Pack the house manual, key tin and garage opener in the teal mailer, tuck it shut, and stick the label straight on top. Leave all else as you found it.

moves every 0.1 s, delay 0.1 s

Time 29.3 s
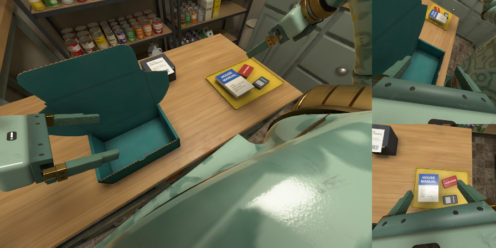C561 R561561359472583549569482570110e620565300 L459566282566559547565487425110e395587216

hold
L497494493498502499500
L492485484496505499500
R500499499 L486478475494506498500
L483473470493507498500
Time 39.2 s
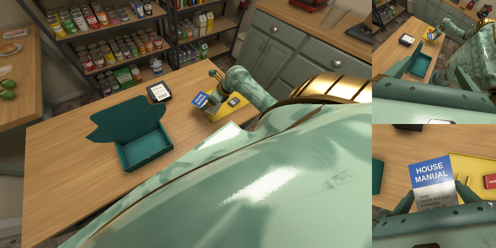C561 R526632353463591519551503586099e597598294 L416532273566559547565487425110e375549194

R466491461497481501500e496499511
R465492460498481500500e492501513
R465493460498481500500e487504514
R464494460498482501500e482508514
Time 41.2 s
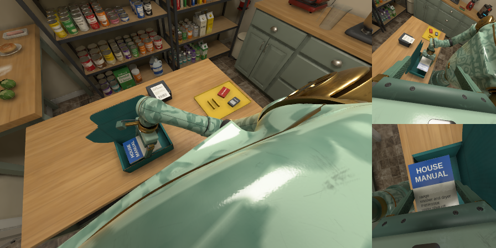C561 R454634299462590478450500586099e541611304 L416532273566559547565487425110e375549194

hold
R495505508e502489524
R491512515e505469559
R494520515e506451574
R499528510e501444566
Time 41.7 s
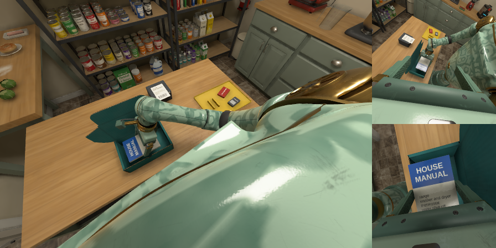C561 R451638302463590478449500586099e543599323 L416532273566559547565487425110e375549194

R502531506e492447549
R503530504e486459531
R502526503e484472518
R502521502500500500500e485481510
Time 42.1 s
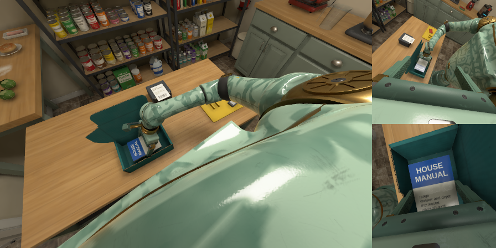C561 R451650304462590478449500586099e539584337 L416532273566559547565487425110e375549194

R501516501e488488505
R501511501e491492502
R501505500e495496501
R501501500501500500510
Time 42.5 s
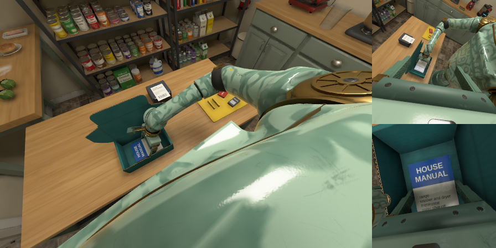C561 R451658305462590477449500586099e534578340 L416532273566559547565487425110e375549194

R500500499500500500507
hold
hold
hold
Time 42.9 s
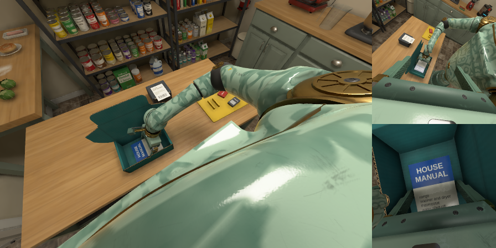C561 R451658304462590478450500586106e533578340 L416532273566559547565487425110e375549194

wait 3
R500501499
hold
R500501499500500500500
hold
hold
R500484499
R500468499
R500457500
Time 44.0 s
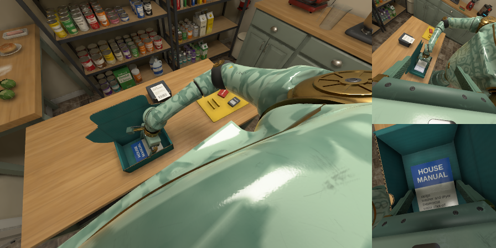C561 R451653304462590478450500586106e534577340 L416532273566559547565487425110e375549194

R501455500500501500468
R506462501498505503500
R511473503496509506500
R515483505495513509500
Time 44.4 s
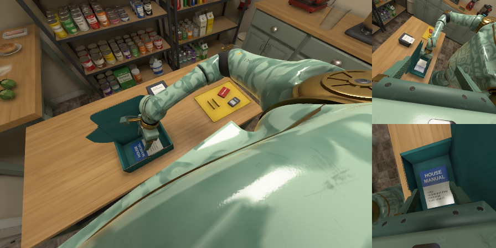C561 R453636305458588479454499589074e537568346 L416532273566559547565487425110e375549194

R517492506495515510500
R518496508495515510500
R519498510495515509500
R520499512495516509500
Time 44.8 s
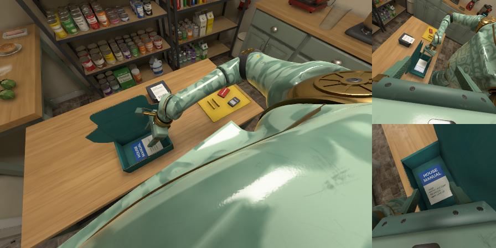C561 R460633308442580484475501597074e554571345 L416532273566559547565487425110e375549194

R520500514496517509500
R520501515496517508500
R520502516496517507500
R520503518497517506500
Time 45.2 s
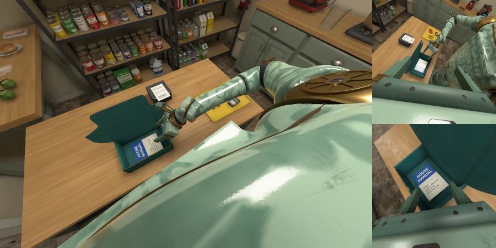C561 R469633314430571495499506600074e572575340 L416532273566559547565487425110e375549194

R519503518497518505500
R519503519497518505500
R519504520497518504500
R519505521497518503500
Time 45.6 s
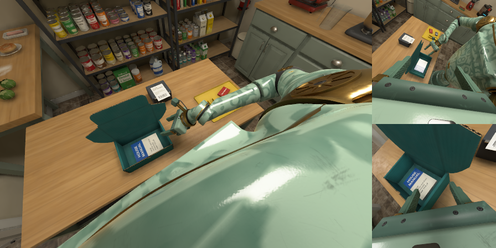C561 R478634323425566511525512596074e585577333 L416532273566559547565487425110e375549194

R520505522498519503500
R521505522498519502500
R521505523498519501500
R521505523498519501500
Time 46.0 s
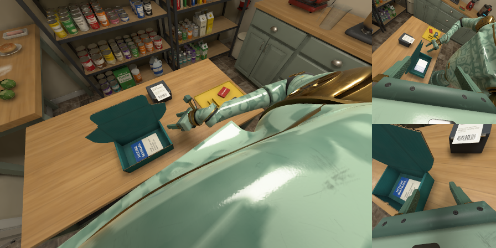C561 R486636333429564529550517585074e592577327 L416532273566559547565487425110e375549194

R522504523498518500500
R523503524498518499500
R523503524499519499500
R524504524498519498500
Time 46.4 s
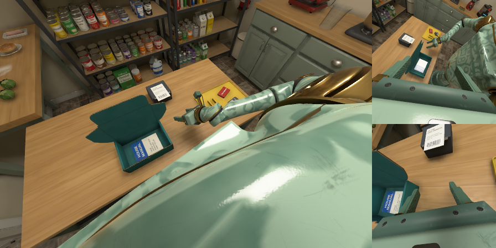C561 R496638343439565545572520567074e597577324 L416532273566559547565487425110e375549194

R524503525498519498500
R525502526498519498500
R527502525497519497500
R528501525497518497500
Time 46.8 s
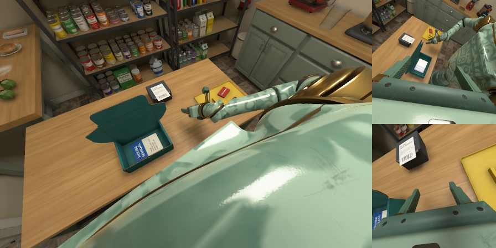C561 R507639354456568558588520543074e599576322 L416532273566559547565487425110e375549194

R528500526497518497500
R528500526496518496500
R529500525495518496500
R530499524495518496500
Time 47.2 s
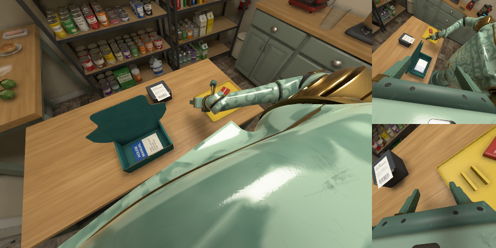C561 R519640365476574563597518516074e600573323 L416532273566559547565487425110e375549194

R530499523494518497500
R530499522494517497500
R531499522494517496500
R532499521493517497500
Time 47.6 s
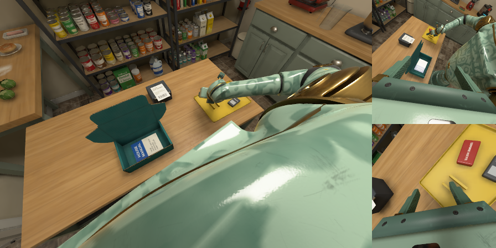C561 R533639376496580560598513489074e600569325 L416532273566559547565487425110e375549194

R531499520493517497500
R531499519493517497500
R531500519493517498500
R532502518492517499500
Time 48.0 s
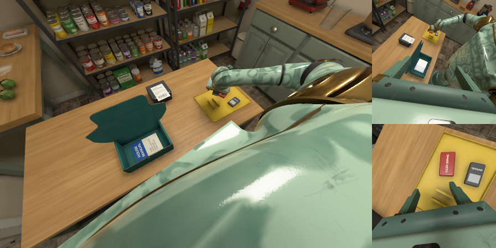C561 R549639386516586548591506459074e600566327 L416532273566559547565487425110e375549194

R530503517492516499500
R525503514494514499500
R518502510495510500500
R509501504497505500500
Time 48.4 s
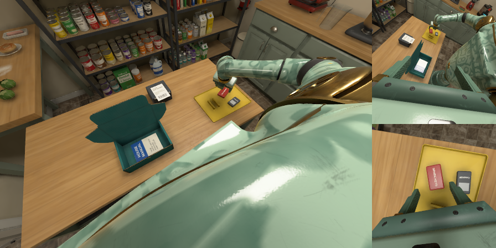C561 R559641391524590536582501442074e598566328 L416532273566559547565487425110e375549194

R502499501
R500499500
hold
R501502500
R503512503
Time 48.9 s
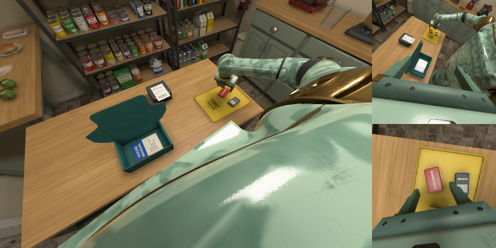C561 R560641392525591534580500440074e598567329 L416532273566559547565487425110e375549194

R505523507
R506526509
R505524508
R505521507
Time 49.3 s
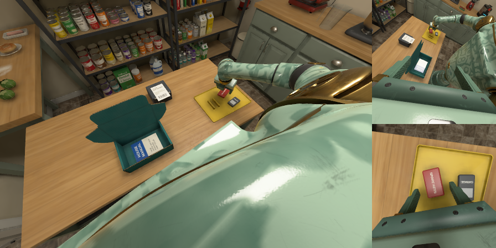C561 R562649395525591533580500440074e595571329 L416532273566559547565487425110e375549194

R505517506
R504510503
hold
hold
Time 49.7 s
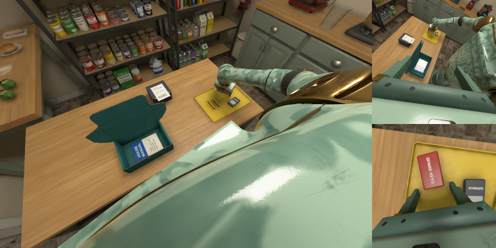C561 R564657397525591533580500440074e592576329 L416532273566559547565487425110e375549194

R500499500
R500498500
R499489500
R499478498
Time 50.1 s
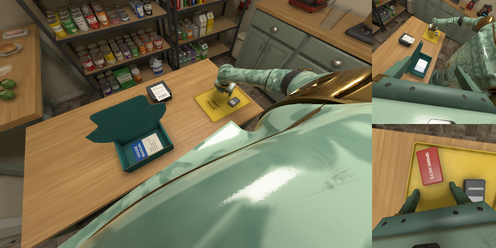C561 R564656397525591534580500440074e592576329 L416532273566559547565487425110e375549194

R495472493
R492472488
R491476487
R492482489
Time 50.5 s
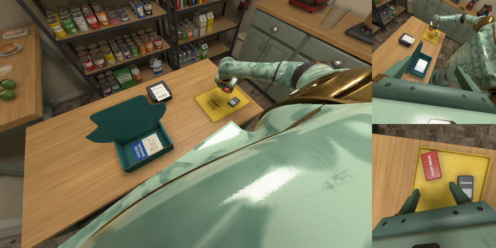C561 R561643393525591534580500440074e597568329 L416532273566559547565487425110e375549194

R495490494
hold
hold
hold
R508502510500501500500
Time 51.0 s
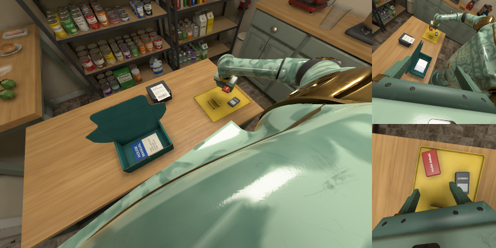C561 R560641392525591534580500440074e598567329 L416532273566559547565487425110e375549194

R517505520
R520513524
R519520523
R514523517
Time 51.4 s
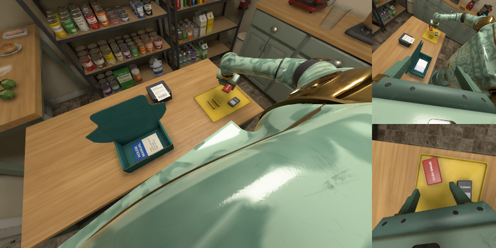C561 R565644399526591533579500439074e596568330 L416532273566559547565487425110e375549194

R509523511
R507522507
R505518506
R503511504
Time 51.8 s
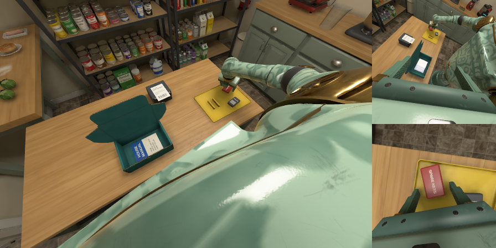C561 R570654405525591533579500439074e591575330 L416532273566559547565487425110e375549194

hold
hold
hold
R501499500500500499466
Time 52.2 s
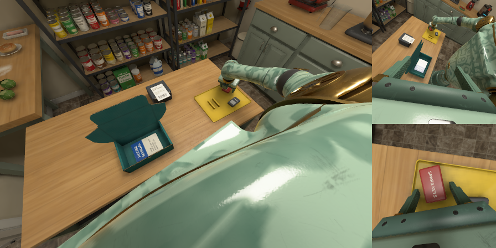C561 R571657406525591533579500439074e589576330 L416532273566559547565487425110e375549194

hold
R500500500
hold
R500498499
R499485499
